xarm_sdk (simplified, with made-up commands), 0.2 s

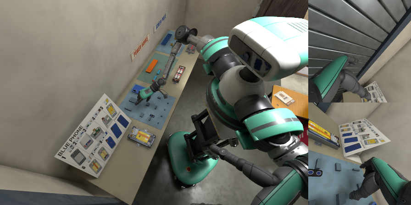R 434 -285 68, 39 -5 -92, 86 37 34, 58, tips 15 -5 124, 15 94 127, 6 43 74, -10 41 66, -21 39 60. L 332 320 687, 73 -55 -40, -62 -79 -4, 96, tips 15 12 123, 21 -106 124, 4 -106 125, -13 -107 122, -28 -104 102. Base. Camera 431 342 1000, -8 -55 -83, -98 17 -2
right.set_servo_cartesian([434.1, -285.2, 68.4, 159.6, 10.4, 109.2])
right.set_gripper_position(517)
right.move_thumb(14.8, -4.6, 124.1)
right.move_index(15.2, 94.3, 126.9)
right.move_middle(6.0, 43.3, 74.4)
right.move_ring(-10.2, 40.6, 66.0)
right.move_little(-21.1, 38.8, 59.9)
left.set_servo_cartesian([331.6, 320.5, 686.9, -175.0, -66.2, -42.6])
left.set_gripper_position(850)
left.move_thumb(15.1, 12.0, 123.1)
left.move_index(21.1, -105.6, 124.2)
left.move_middle(4.0, -106.2, 125.3)
left.move_ring(-12.5, -106.9, 121.5)
left.move_little(-28.1, -104.4, 102.2)
base.move(0.0, 0.0, 0.0)

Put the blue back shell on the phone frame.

right.set_servo_cartesian([426.4, -337.5, 63.9, 166.1, 16.1, 122.2])
right.set_gripper_position(518)
right.move_thumb(14.8, -4.6, 124.2)
right.move_index(15.0, 98.1, 125.8)
right.move_middle(6.0, 43.3, 74.5)
right.move_ring(-10.3, 40.6, 66.1)
right.move_little(-20.7, 38.8, 59.9)
left.set_servo_cartesian([332.7, 320.9, 686.0, -175.0, -66.2, -42.5])
left.move_thumb(15.0, 12.0, 123.1)
base.move(0.0, -0.1, 0.0)
